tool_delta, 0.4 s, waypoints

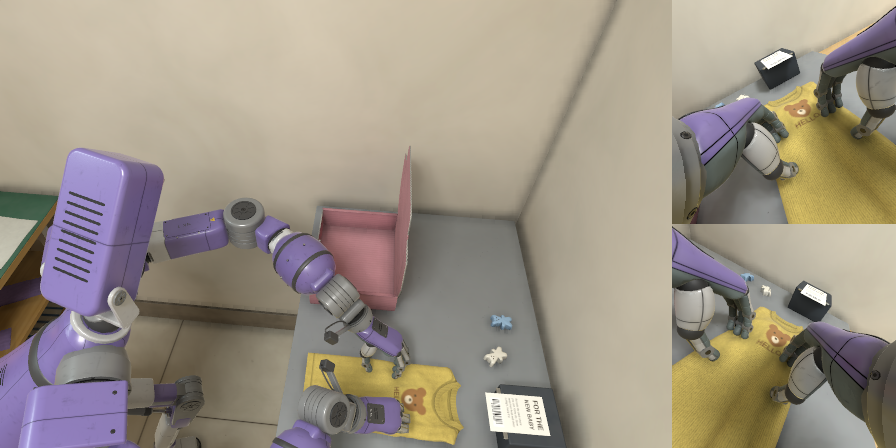R 101 978 344, 5 98 21, 100 -5 -1, 43, tips 15 18 124, 21 76 126, 4 76 126, -13 77 122. L 113 978 443, 1 98 -22, -98 5 19, 43, tips 15 -18 124, 21 -76 126, 4 -76 125, -13 -76 122. Base. Camera 1002, 1 74 67, 100 -1 0

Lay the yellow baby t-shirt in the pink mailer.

R500500507500500500499t500500500i500499500m500500500r500500500 L500500507500500500501t500500500i500500500r500501500 B500500500
